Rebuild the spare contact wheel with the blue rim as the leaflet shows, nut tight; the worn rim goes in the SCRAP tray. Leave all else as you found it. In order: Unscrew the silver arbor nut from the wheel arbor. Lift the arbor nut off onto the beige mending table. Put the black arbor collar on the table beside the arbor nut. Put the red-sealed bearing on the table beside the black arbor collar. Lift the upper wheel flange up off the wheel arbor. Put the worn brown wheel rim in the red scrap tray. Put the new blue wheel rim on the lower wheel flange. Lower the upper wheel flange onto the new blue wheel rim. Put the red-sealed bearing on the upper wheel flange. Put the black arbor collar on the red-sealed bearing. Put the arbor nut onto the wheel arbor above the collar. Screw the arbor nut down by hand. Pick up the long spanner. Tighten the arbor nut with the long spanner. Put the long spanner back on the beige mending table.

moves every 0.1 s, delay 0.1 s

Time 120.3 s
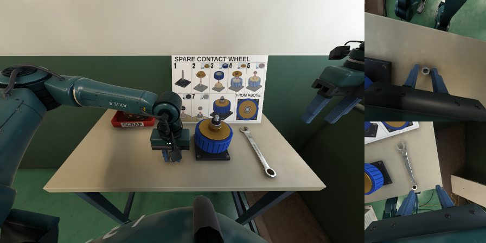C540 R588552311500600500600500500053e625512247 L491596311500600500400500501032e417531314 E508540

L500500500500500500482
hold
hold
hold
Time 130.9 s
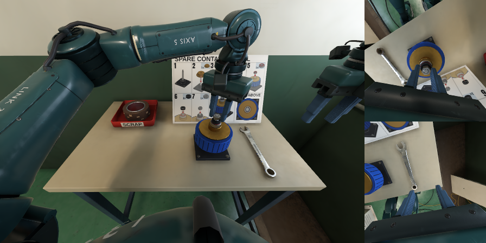C540 R588552311500600500600500500053e625511247 L527559325500600500413500549027e453515314 E508540

L500500500500447500500
L499500500500448500500
L500500500500448500500
L500500500500447501500e500489494
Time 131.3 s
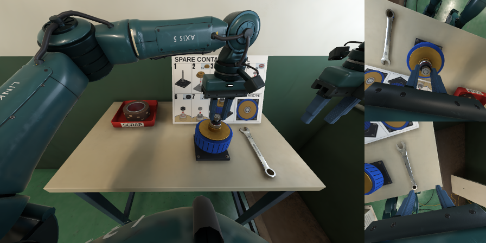C540 R588552311500600500600500500053e625512247 L527560325500600500402500481027e453512313 E508540

L500500500500447500500
L500500500501448500500
L500500500500448500500
L500500500500448500500
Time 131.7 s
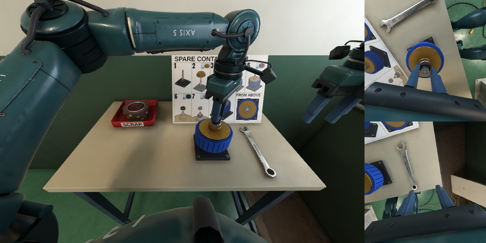C540 R588552311500600500600500500053e625512247 L527560325500600500446500416027e453507311 E508540

L500500500500448501500e502486492
L500500500500447501500
L500499500501447500500
L500500500501448500500
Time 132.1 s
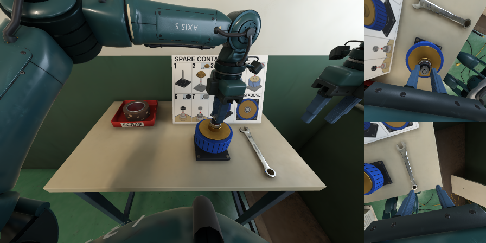C540 R588552311500600500600500500053e625512247 L527560325500600500523500403027e454502308 E508540

L500500500500448500500
L500500500500447500500
L500500500500448501500e505486489
L500500500500448501500
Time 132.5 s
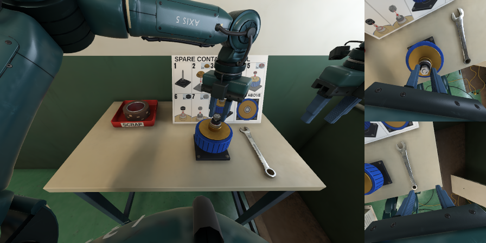C540 R588552311500600500600500500053e625512247 L527560325500600500586500450027e455497305 E508540

L500499500500447500500
L500500500500448500500
L500500500500448501500
L500500500500448501500e509487485
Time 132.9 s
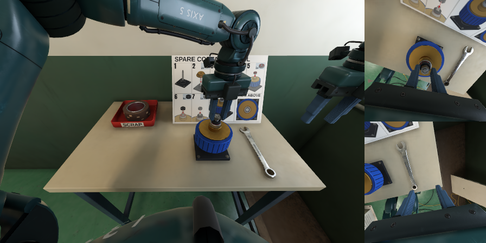C540 R588552311500600500600500500053e625512247 L527560325500600500596500527027e458492300 E508540

L500500500501448500500
L499499500501447500500
L499500500500459500500
L500500500500481500500
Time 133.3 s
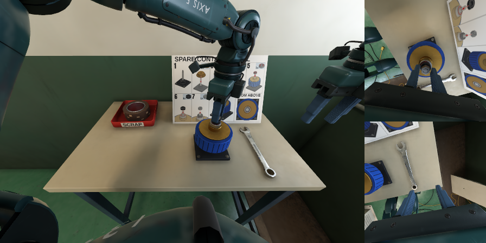C540 R588552311500600500600500500053e625512247 L527560325500600500540500592027e462485292 E508540

hold
hold
L500500501500501500486
hold
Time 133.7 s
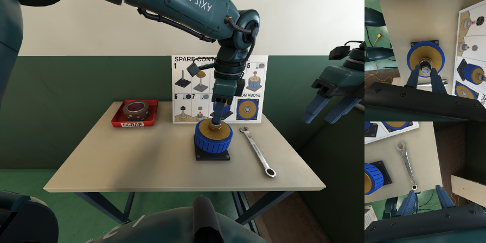C540 R588552311500600500600500500053e625512247 L527560325500600500532500595027e462485292 E508540

L500500500
hold
hold
L500500500500500500493
L500500499500512500504
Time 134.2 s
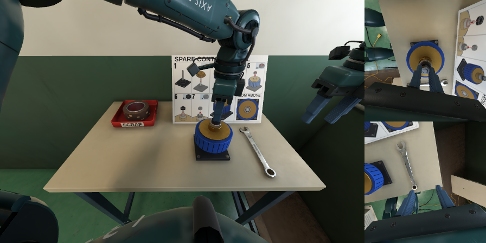C540 R588552311500600500600500500053e625512247 L527560325500600500532500595018e462485292 E508540

L500500499500533500500
L500500499499548500500
L500500500499552500500
L500500500500552500500
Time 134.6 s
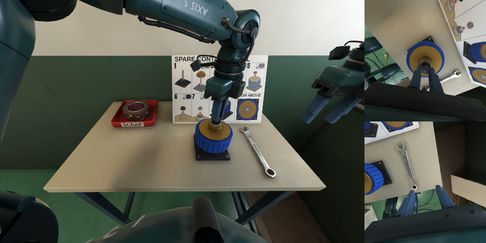C540 R588552311500600500600500500053e625512247 L527560325500600500576500565018e460488296 E508540

L500500500500552500500
L500500500499553500500e495511510
L501500500499553499500
L501500500499552499500
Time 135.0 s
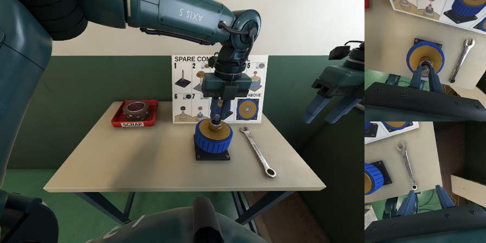C540 R588552311500600500600500500053e625512247 L527560325499600500600501490018e457493301 E508540

L501500500500552499500
L501500500500552499500
L501500500499552499500
L501500499499553499500e498510507
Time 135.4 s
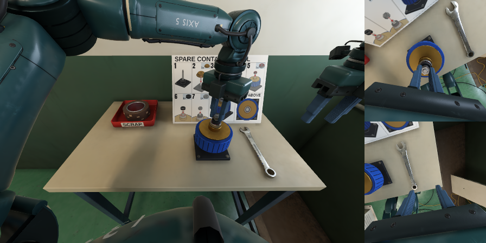C540 R588552311500600500600500500053e625512247 L527560325499600500554501416018e454501307 E508540

L502500499499553499500
L502500499499552499500
L502500499499552499500
L502500499499553499500
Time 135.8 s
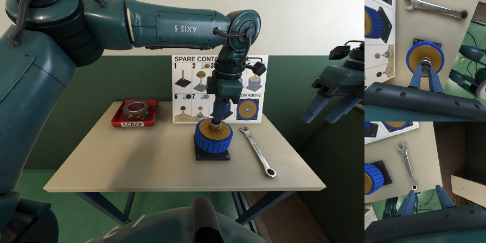C540 R588552311500600500600500500053e625512247 L527560325499600501477501403018e453506310 E508540

L502500499499553499500e499510505
L502500499499553499500
L502500498499553499500
L502500498499552499500
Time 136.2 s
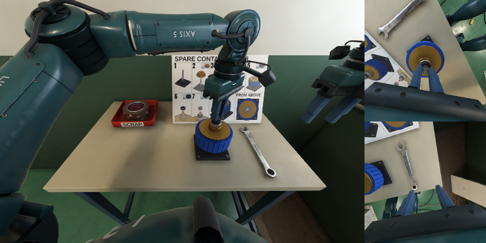C540 R588552311500600500600500500053e625512247 L527560325500600501419500441018e453509312 E508540

L502500498499552500500
L501500498499553500500e501507503
L501500498499553499500
L501500498499553500500
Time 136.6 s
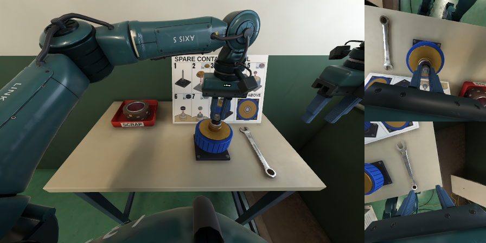C540 R588552311500600500600500500053e625512247 L527560325500600501401500517018e453513313 E508540

L501500498499553500500
L501500498499540500500
L501500498499519500500
hold
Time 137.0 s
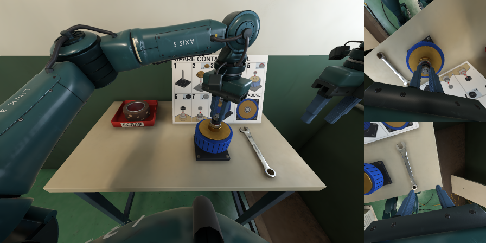C540 R588552311500600500600500500053e625512247 L527560325500600501432499574018e453517315 E508540

hold
L501500498499500500510
L501500498499500500509
hold
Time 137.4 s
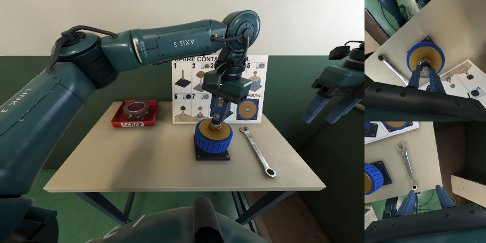C540 R588552311500600500600500500053e625512247 L527560325500600500434500575027e453517315 E508540

hold
L500501500500496500500
L500501500500477500500
L500500500500458500500e498491497
